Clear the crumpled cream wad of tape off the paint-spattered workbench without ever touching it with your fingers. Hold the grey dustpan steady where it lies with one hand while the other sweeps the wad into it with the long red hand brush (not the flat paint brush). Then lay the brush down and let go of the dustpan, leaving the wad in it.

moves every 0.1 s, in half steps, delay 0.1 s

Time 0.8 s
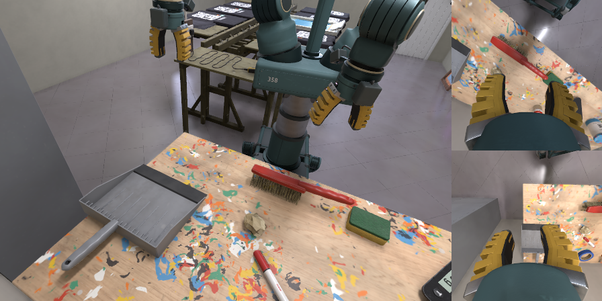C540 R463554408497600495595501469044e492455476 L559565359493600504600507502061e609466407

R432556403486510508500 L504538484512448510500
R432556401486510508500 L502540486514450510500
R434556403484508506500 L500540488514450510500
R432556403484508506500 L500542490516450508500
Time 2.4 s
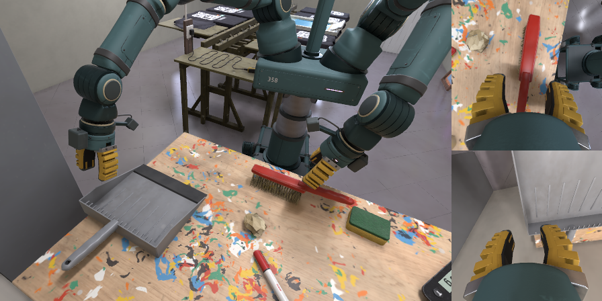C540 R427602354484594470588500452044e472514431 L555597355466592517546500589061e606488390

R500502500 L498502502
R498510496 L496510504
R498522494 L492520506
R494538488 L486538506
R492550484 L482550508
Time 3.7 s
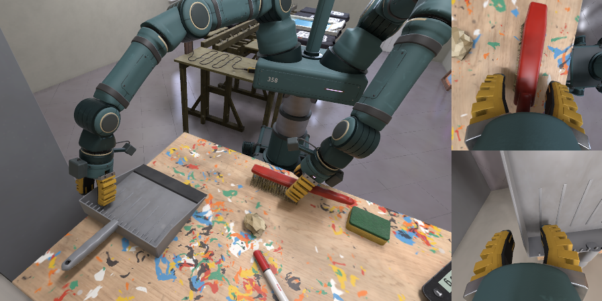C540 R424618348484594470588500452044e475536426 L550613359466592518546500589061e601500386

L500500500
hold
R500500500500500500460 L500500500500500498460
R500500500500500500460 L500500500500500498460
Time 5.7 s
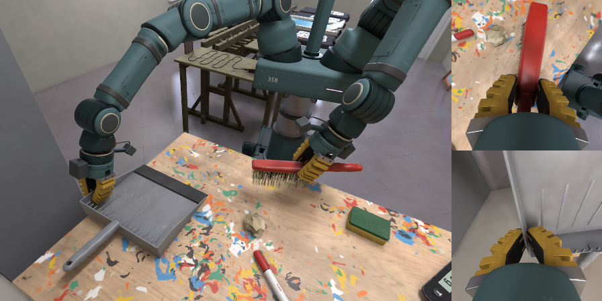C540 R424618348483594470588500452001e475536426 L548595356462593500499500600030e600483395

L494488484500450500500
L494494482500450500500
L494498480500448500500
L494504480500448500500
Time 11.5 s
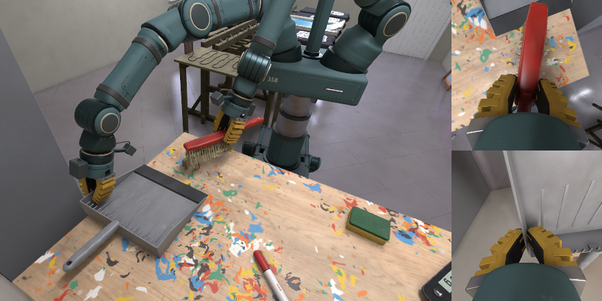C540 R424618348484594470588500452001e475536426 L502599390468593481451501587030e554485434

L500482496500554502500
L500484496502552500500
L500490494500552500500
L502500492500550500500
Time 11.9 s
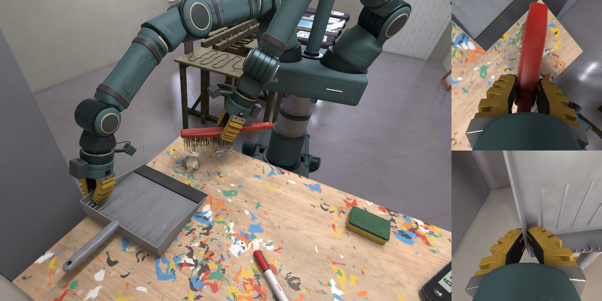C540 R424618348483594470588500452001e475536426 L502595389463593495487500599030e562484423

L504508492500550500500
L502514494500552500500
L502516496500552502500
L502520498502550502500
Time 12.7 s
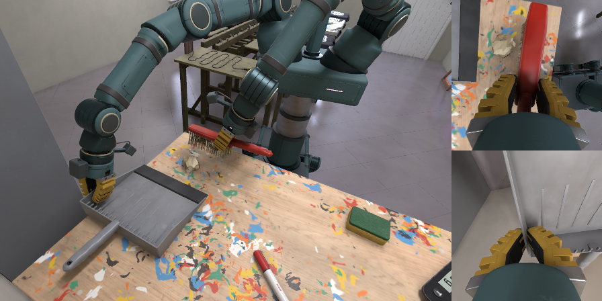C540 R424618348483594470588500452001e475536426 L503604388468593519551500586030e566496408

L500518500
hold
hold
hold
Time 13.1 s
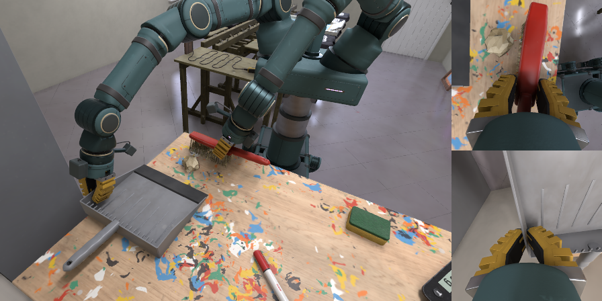C540 R424618348483594470588500452001e475536426 L503609388468593519552500586030e565500407

L498508496
L494514490
L483514472
L469506455500498502500
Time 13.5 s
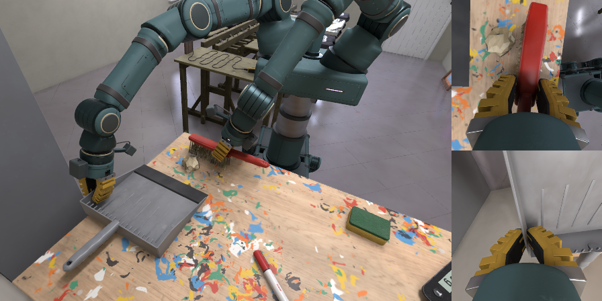C540 R424618348483594470588500452001e475536426 L502611386468593519552500586030e565502406

L463502443500494502500
L461500439500488500500
L459498437500484500500
L459496439500478500500
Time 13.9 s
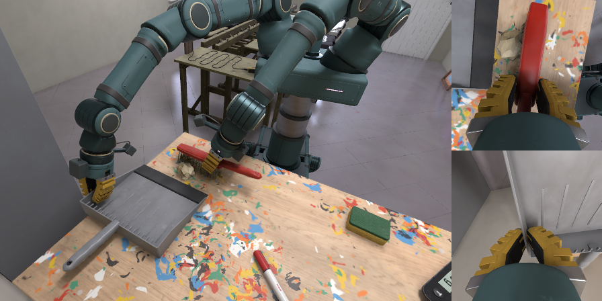C540 R424618348483594470588500452001e475536426 L495612374467593518547499588030e562511406

L463492443500472502500
L465488447498466502500
L469490453498462502500
L473494461500460500500
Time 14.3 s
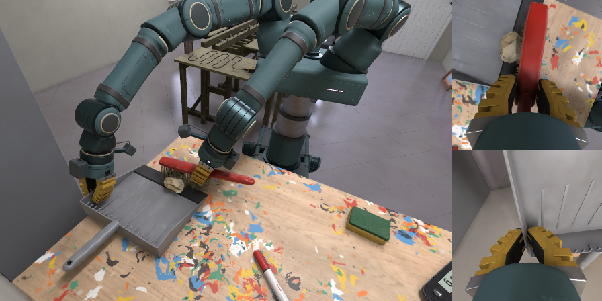C540 R424618348483594470588500452001e475536426 L487610363464593510528500596030e559521406

L479498470500460500500
L481500474500462500500
L486500480498466502500
L490500484500472502500
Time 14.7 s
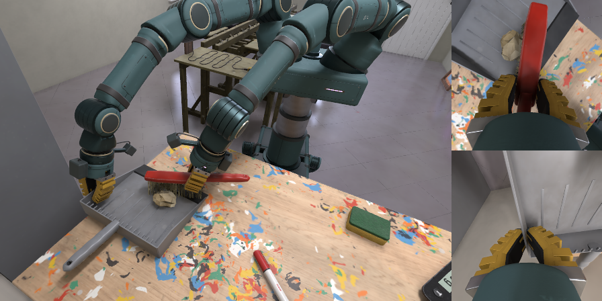C540 R424618348483594470588500452001e475536426 L483610357463593501501500600030e556526408

L494498490500480500500
L496498494500488500500
hold
hold
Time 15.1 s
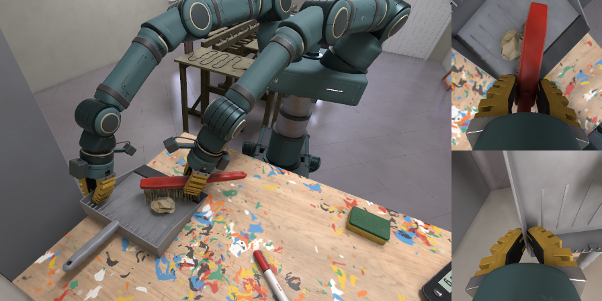C540 R424618348483594470588500452001e475536426 L482610355463593495487500599030e555528410

hold
L496500492500490500500
L490500484500480500500
L488500480500476500500
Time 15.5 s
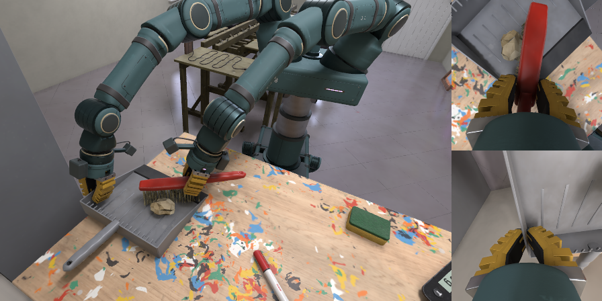C540 R424618348483594470588500452001e475536426 L481610354463593494483500599030e554529410

L488498480500478500500
L494498486498484500500
hold
hold
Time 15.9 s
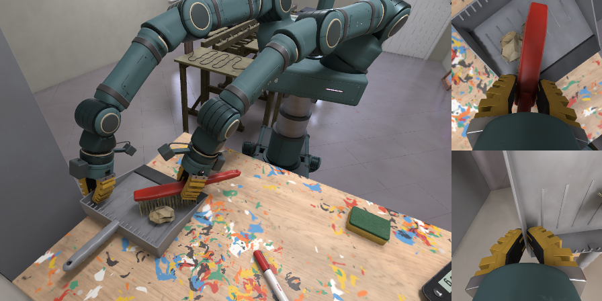C540 R424618348483594470588500452001e475536426 L479610351465593488470500595030e554535411

hold
L502492514500504502500
L507484532500510502500
L519480558500526500500
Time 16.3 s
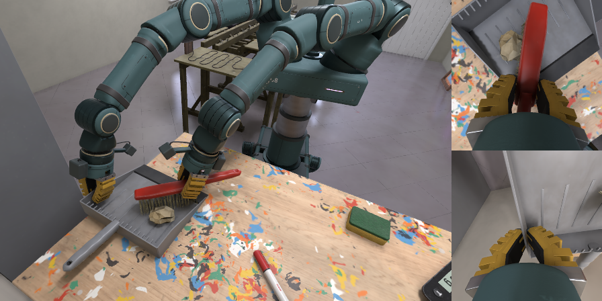C540 R424618348483594470588500452001e475536426 L480610352464592489471500596030e553532411

L534488577500538498500
L544494587502546500500
L548500591502548500500
L544506577502542500500
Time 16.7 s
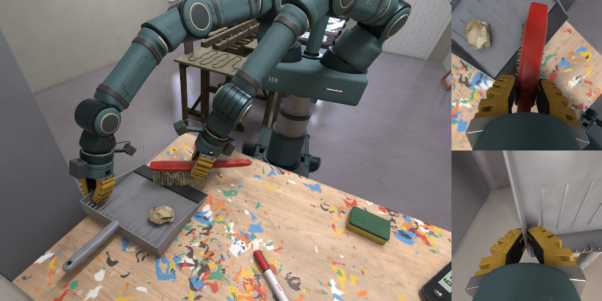C540 R424618348484594470588500452001e475536426 L487607368462593499498500600030e555513413

L535514561500532500500
L523520540500520500500
L514522522
L506518510
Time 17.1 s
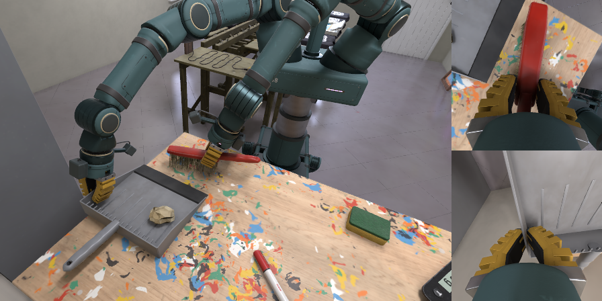C540 R424618348483594470588500452001e475536426 L493610380463593506518501598030e559505411

L502512502
L500506500
hold
hold
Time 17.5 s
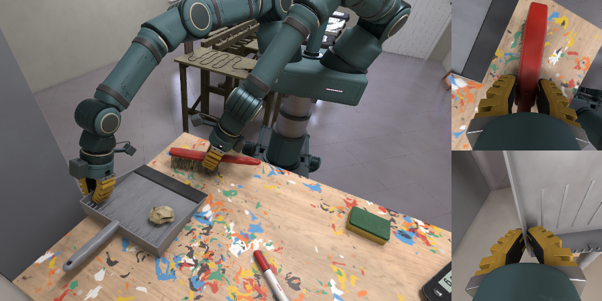C540 R424618348483594470588500452001e475536426 L493613380463593506518500598030e559506410

L500502500500500500535
hold
hold
hold
hold
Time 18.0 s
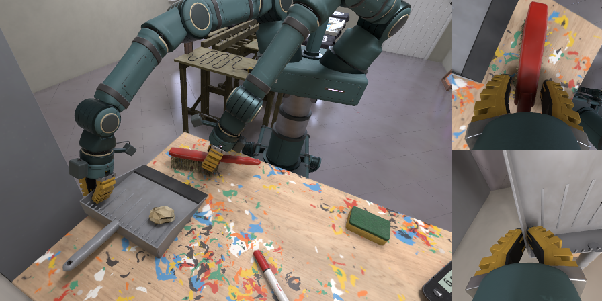C540 R424618348483594470588500452001e475536426 L493613380463593506518501598058e559506410

hold
L502496500
L506484498
L512466496
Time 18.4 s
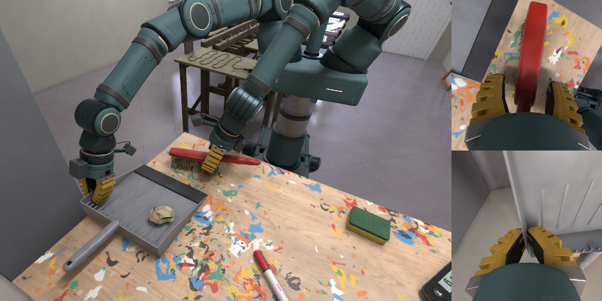C540 R424618348483594470588500452001e475536426 L493612380463593506518501598061e560506410

L522444496
L530426495
L532418493
L530426493
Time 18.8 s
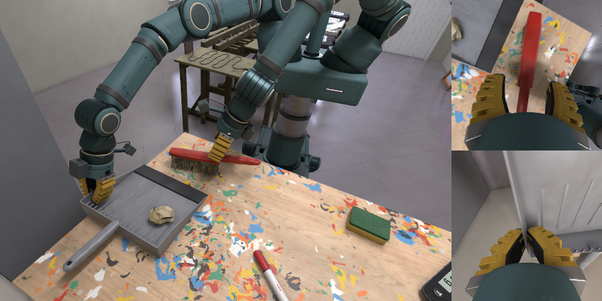C540 R424618348483594470588500452001e475536426 L498600380463593506518501598061e564496410

L522446496502500498500
L514466498
hold
hold
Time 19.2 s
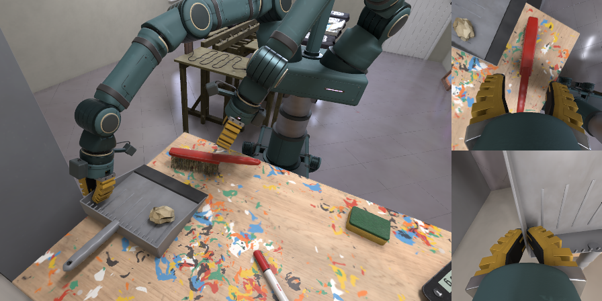C540 R424618348483594470588500452001e475536426 L503590379463593507518500598061e569486412

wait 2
R500502500500500500536
hold
L500500498
hold
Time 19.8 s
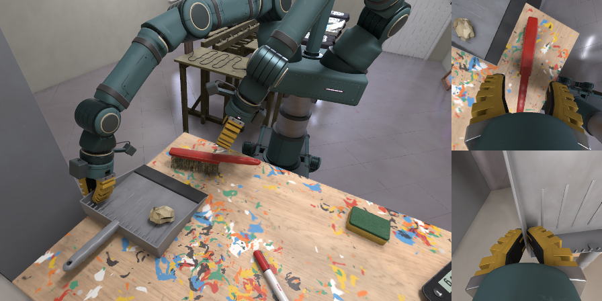C540 R424618348483594470588500452001e475536426 L502590379463593507518500598061e569486413

hold
hold
hold
hold
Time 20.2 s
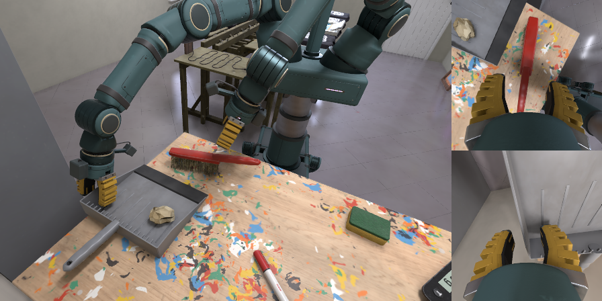C540 R424619348484594470588500452043e475536426 L502590379463593507518500598061e569486413

R500494500
R502484504
R504464510
R510442518
R515424524
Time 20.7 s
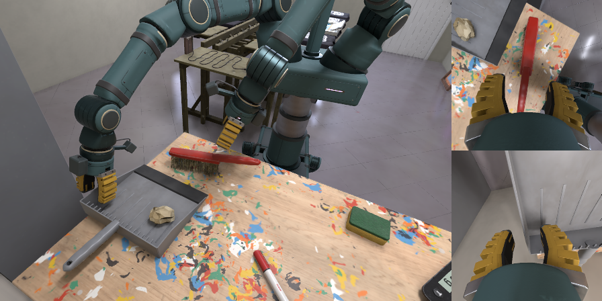C540 R425615349483594470588500452043e474531427 L502590379463593507518500598061e569486413

R515416528e489400532
R515422526
R510444520
R506468510
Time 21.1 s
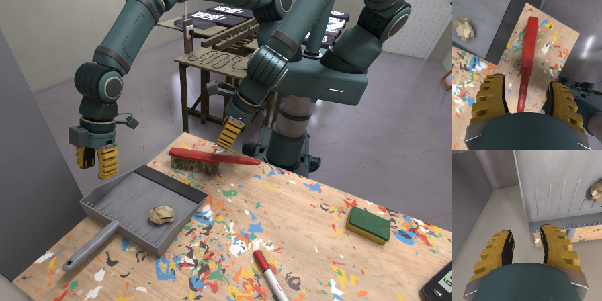C540 R427599355483594470588500452043e472511433 L503590379463593507518500598061e569486412

R502486502
hold
R500500500
hold
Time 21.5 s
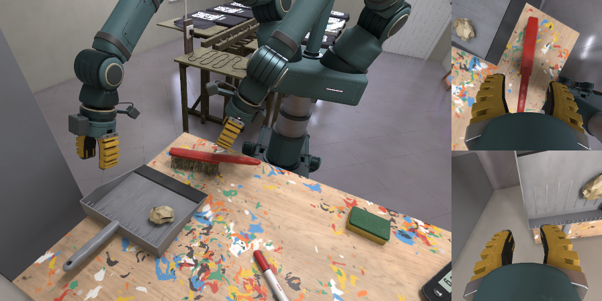C540 R428595356483594470588500452043e472507434 L502590379463593507518500598061e569486412

hold
hold
hold
hold
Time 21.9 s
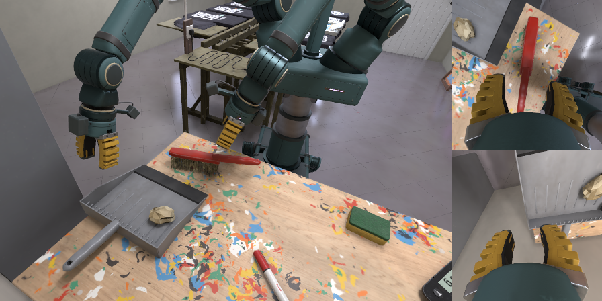C540 R428595356483594470588500452043e472507434 L502590379463593507518500598061e569486412

hold
hold
hold
hold
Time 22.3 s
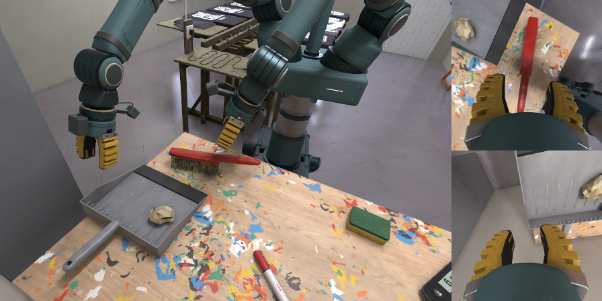C540 R428595356483594470588500452043e472507434 L502590379463593507518500598061e569486412

done
